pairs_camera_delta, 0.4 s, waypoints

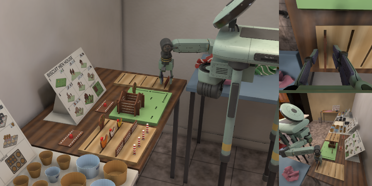R 166 -77 2122, 4 81 59, -96 -13 25, 45. Base. Camera 926, 1 -89 -45

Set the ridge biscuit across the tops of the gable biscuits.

position x=+0 y=+2 z=+1 rotation rx=+0.1 ry=-0.2 rz=+0.3 | base forward=+0 left=+0 turn_left=+0.0
